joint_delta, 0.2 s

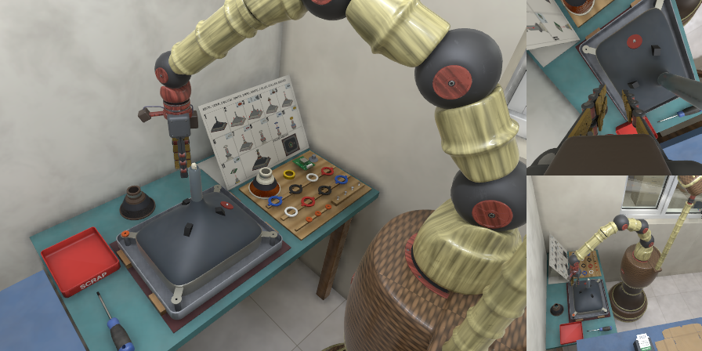R joints -8 34 22 73 1 50 137, 713 105 213, 1 1 -100, -78 63 0, 32. Torso joints 224. Base. Camera 81 609 834, 45 -63 -63, -79 -61 5

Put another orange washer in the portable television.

R535448526561495468422500 B500500500
